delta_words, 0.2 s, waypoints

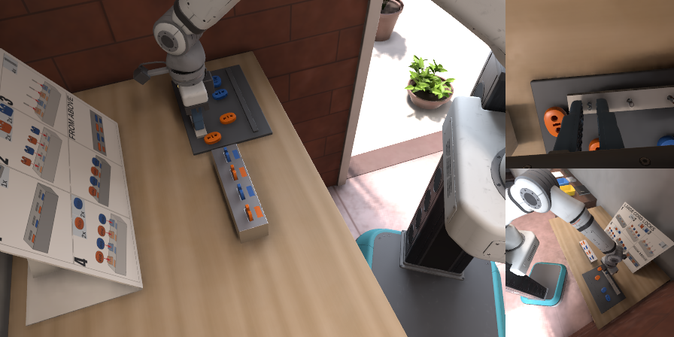R -153 627 646, -1 100 0, -30 0 95, 14. Base. Camera 664, -4 78 63, 100 5 0

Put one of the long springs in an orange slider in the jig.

R right 1 down 4 B500500500
